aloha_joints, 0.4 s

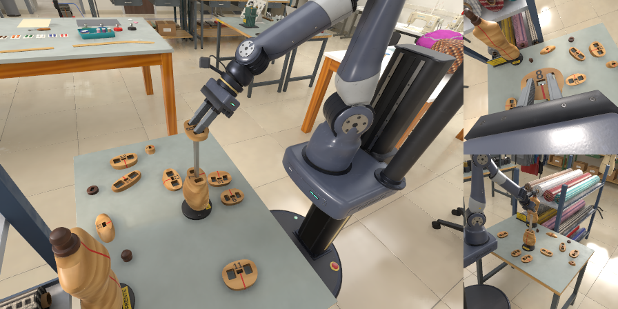R joints 28 12 116 56 24 103, 467 -135 1098, 67 2 -74, 3 -100 0, 27. Torso joints 580. Base. Camera 646 358 1448, -39 -65 -65, -89 45 9
[0.494, 0.218, 2.026, 0.984, 0.410, 1.796, 0.24, 0.580, 0.000, 0.000, 0.000]

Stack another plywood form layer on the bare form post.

[0.495, 0.244, 2.033, 1.033, 0.398, 1.743, 0.00, 0.580, 0.000, 0.000, 0.000]
